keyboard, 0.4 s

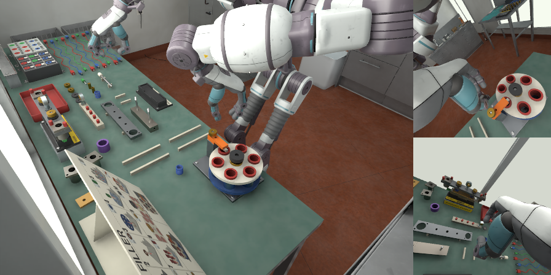R -340 466 972, 0 100 0, -92 0 -40, 26, tips 24 26 134, 25 90 136, 9 54 93. L 77 508 679, 2 100 1, -94 2 -35, 32, tips 21 -32 153, 33 -84 154, 9 -84 155. Base. Camera 710, 2 67 75, 100 -3 0

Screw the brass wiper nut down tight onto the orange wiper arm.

R> x1 L> d28 r18 s4 q15 x1
